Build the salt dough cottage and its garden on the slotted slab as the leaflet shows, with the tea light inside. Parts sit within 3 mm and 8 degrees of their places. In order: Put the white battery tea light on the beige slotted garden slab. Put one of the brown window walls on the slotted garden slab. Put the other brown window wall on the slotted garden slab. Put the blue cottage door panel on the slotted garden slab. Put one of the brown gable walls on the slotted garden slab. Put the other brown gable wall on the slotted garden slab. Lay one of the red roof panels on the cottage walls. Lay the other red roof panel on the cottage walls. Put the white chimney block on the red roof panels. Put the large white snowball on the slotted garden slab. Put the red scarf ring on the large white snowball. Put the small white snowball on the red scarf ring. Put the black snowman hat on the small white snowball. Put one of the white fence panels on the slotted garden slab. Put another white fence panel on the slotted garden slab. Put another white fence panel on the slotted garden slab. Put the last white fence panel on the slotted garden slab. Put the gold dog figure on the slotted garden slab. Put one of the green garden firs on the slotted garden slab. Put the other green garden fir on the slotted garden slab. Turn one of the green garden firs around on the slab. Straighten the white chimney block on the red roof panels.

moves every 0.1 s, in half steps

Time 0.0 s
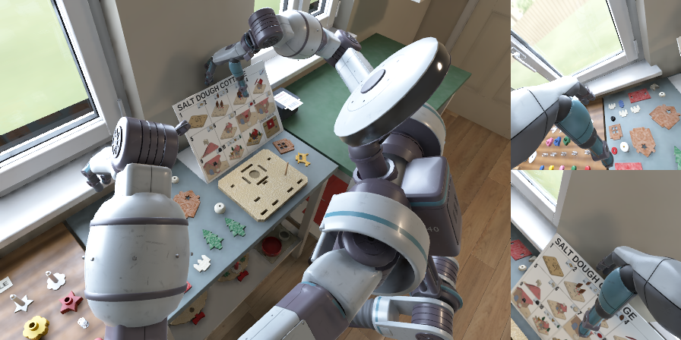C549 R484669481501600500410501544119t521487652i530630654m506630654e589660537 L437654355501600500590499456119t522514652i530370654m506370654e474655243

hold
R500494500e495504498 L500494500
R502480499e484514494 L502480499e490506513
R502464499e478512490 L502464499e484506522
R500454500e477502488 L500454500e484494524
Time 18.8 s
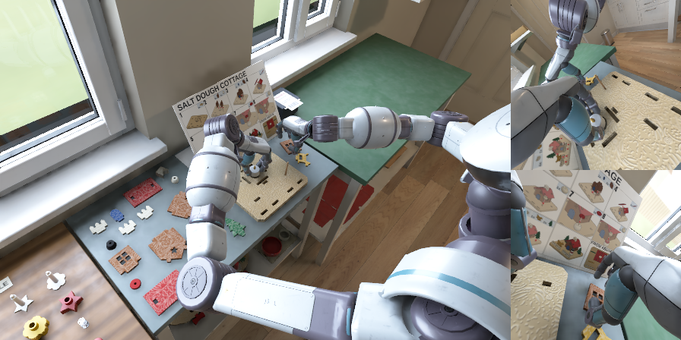C549 R543729477491598517455481587032t524523635i530598650m509554593e675686460 L513724438502600500414501449030t521469653i530419654m506418655e483691319

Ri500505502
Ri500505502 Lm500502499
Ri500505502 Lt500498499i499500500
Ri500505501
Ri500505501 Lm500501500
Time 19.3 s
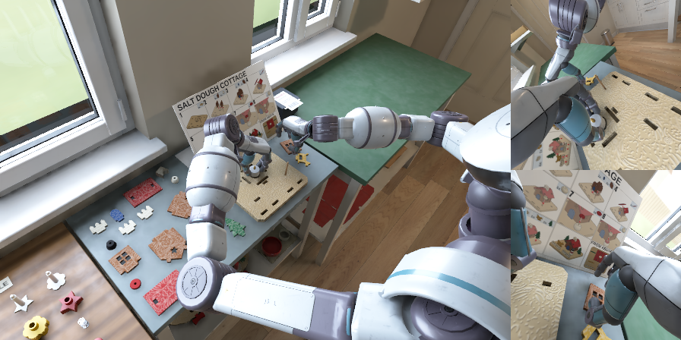C549 R543729477491598517455481587036t524523635i530605653m509554593e675686460 L513724438502600500414501449031t521469653i530418655m506418655e483691319

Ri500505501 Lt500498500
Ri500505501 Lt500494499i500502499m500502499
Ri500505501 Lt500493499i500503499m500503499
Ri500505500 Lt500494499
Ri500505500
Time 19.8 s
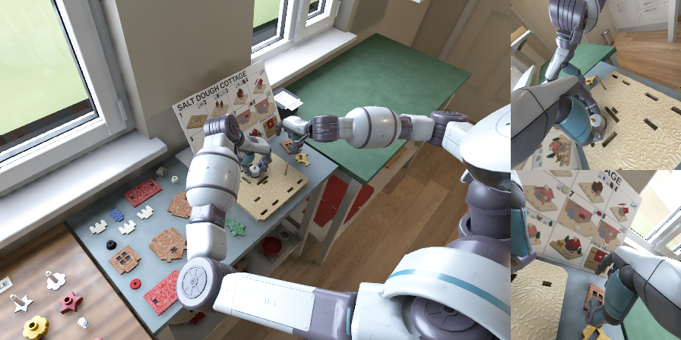C549 R543729477491598517455481587040t524523635i530614654m509554593e675686460 L513724438502600500414501449030t521469653i529419654m506418655e483691319

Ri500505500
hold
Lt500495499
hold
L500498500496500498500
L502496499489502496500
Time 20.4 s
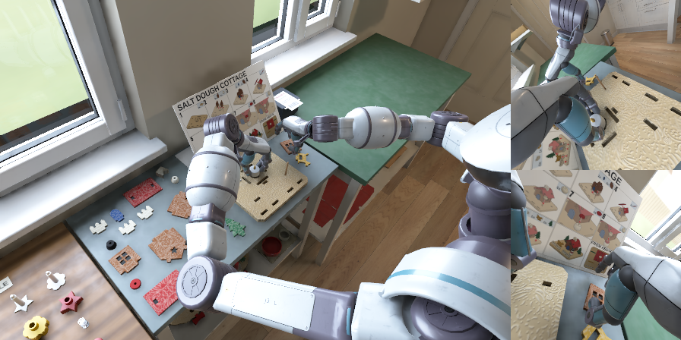C549 R543729477491598517455481587043t524523635i530619654m509554593e675686460 L513724438502600498414501449030t521469653i529419654m506418655e483691319

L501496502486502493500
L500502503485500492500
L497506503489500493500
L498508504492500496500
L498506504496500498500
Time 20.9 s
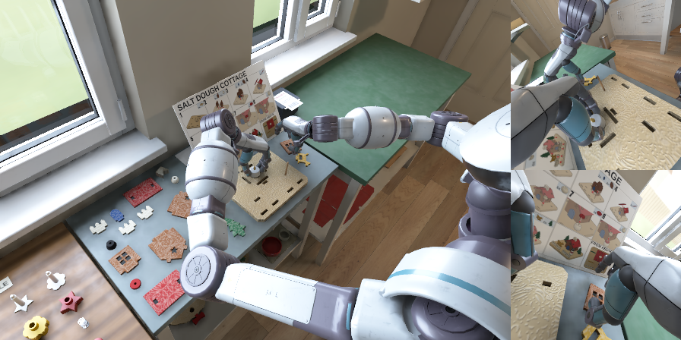C549 R543729477491598517455481587043t524523635i530619654m509554593e675686460 L513725439508599488414500450030t521469653i529419654m506418655e484689325

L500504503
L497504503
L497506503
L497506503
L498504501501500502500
